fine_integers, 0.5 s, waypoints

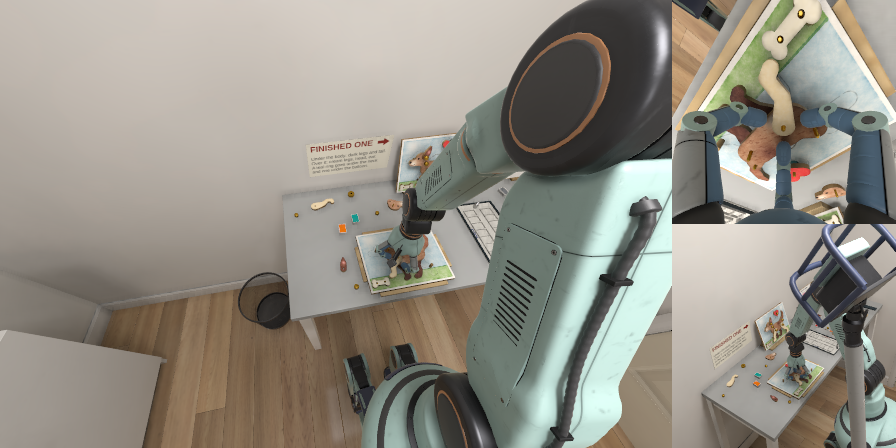R 324 -57 34, 0 0 -100, 98 22 0, 41, tips 0 -29 133, 24 14 133, -24 14 132. Base. Camera 46 195 665, 57 -12 -81, -21 -98 0
32358,-5694,3350,19635,24523,-4,4093,0,-2916,13302,2446,1412,13312,-2449,1356,13234,0,0,0

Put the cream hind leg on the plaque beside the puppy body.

34344,-4177,6723,19466,24645,5,4105,0,-2907,13303,2462,1417,13304,-2460,1373,13226,-5,-10,1
